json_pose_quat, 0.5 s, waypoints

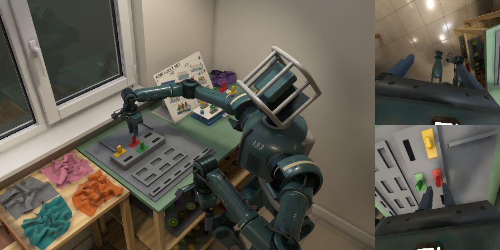R 536 -444 121, -1 1 -100, 58 -81 -1, 24. L 363 206 249, 0 0 -100, 0 -100 0, 110. Base. Camera 584 872 1136, -19 -78 -60, -97 24 0
{"right": {"position": [0.536, -0.444, 0.121], "rotation": [0.005, -0.952, -0.305, 0.002], "gripper": 0.024}, "left": {"position": [0.363, 0.206, 0.249], "rotation": [0.000, 1.000, 0.000, 0.000], "gripper": 0.110}, "base": [0.000, 0.000, 0.000]}

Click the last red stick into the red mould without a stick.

{"right": {"position": [0.538, -0.445, 0.063], "rotation": [0.004, -0.953, -0.304, -0.001]}, "left": {"position": [0.362, 0.206, 0.249]}}
